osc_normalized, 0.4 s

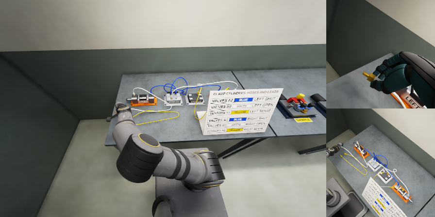R 438 424 955, 17 32 -93, 93 26 26, 8, tips 13 27 105, 20 48 105, 5 48 105. Base. Camera 12 156 1544, 59 -3 -81, -6 -100 0

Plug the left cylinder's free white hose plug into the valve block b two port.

[0.075, -0.493, 0.238, -0.151, -0.338, 0.451, 1.00, 0.006, 0.026, -0.013, -0.002, -0.012, -0.006, 0.003, -0.018, -0.011, 0.000, 0.000, 0.000]
